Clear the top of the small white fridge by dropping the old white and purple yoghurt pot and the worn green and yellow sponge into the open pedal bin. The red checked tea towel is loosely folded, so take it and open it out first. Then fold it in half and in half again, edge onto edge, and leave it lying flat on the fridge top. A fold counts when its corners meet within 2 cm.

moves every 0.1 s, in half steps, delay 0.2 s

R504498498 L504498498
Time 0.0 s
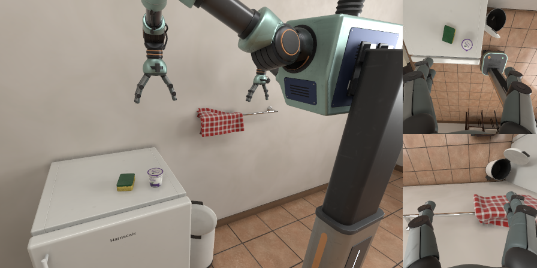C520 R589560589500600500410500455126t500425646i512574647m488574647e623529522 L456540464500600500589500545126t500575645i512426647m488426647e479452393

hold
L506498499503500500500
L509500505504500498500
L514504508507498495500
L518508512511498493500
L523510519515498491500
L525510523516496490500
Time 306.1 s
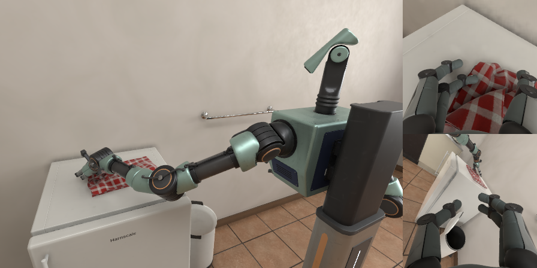C520 R586620482402512487482430569030t500476645i512523647m488523646e689624425 L372633469440561553556484581082t500593635i512479646m488508633e477596400

L499500498498500501500
L502496499
hold
hold
L492490493500498500500
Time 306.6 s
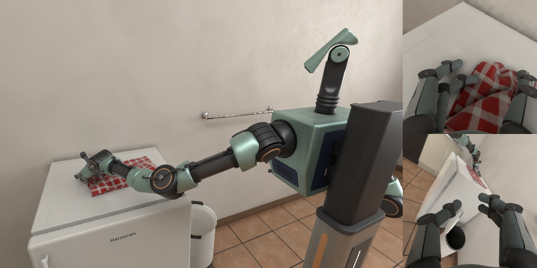C520 R586620482402512487483430569030t500476645i512523647m488523646e689624425 L372634470440561552556485581082t500593635i512479646m488508633e477596402

L483486489500496500500
L475492491497496504500
L476504497497496506500
L488508502
L498504505
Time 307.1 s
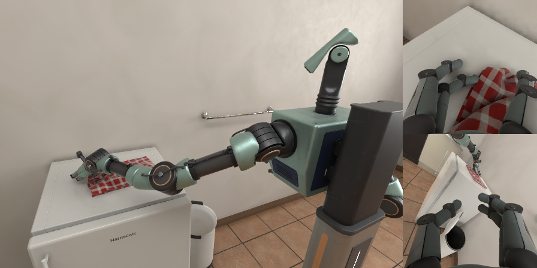C520 R586620482402512487483430569030t500476645i512523647m488523646e689624425 L366634468438560550554487583082t500593635i512479646m488508633e476594407

L505500504
L507498505
L509498504504498495500
L509496504509498488500
L508494502512498484500
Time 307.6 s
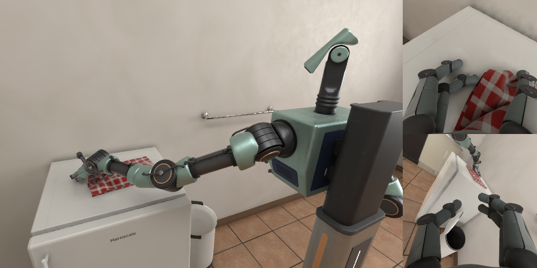C520 R586620482402512487483430569030t500476645i512523647m488523646e689624425 L366635469437560550554487583082t500593635i512479646m488508633e476594409

L505492502513498486500
L507492501516496483500
L507492501517494482500
L509490500519492481500
L508490498521492480500
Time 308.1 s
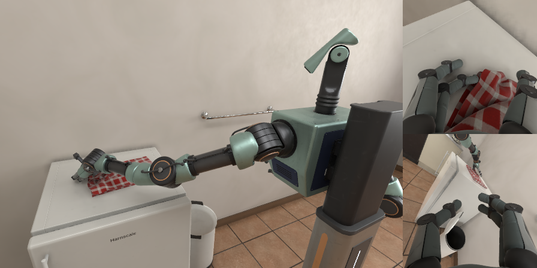C520 R586620482402512487482430569030t500476645i512523647m488523646e689624425 L368634470445562556547468582082t500593635i512479646m488508633e475591410

L508488498519494481500
L507488501519494481500
L509490500519494481500
L509492500517494484500
L511494499510496490500
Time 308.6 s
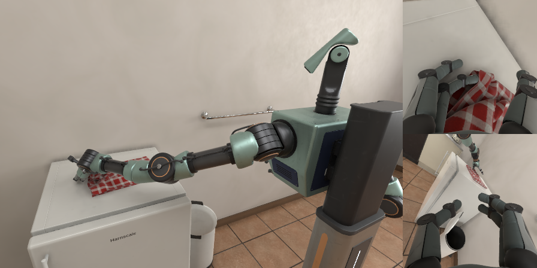C520 R586620482402512487483430569030t500476645i512523647m488523646e689624425 L370632471453561564534446577082t500593635i512479646m488508633e473588411

L512496501
L513496502
L514496504
L514496504
L513498502
